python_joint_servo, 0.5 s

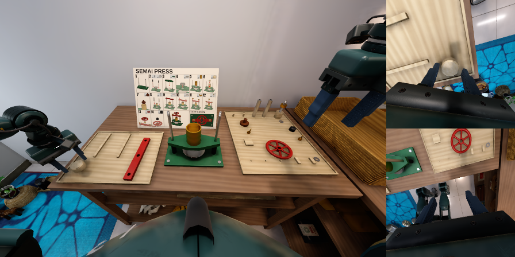R joints 133 64 -97 118 -58 109 58, 327 -272 304, 0 -1 -100, 0 -100 1, 70. L joints 115 86 -125 106 -92 79 81, 373 457 46, 0 1 -100, -88 48 1, 53. Torso joints 291. Base. Head 2 42. Camera 113 2 465, 74 2 -67, 3 -100 0
right.servo_j([2.313, 1.121, -1.690, 2.064, -1.019, 1.900, 1.016])
right.gripper.move(0.070)
left.servo_j([2.001, 1.497, -2.189, 1.854, -1.601, 1.386, 1.420])
left.gripper.move(0.053)
torso.move(0.291)
base.move(0.000, 0.000, 0.000)
head.move(0.027, 0.732)

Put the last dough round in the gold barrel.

left.servo_j([1.946, 1.474, -2.211, 1.840, -1.616, 1.307, 1.431])
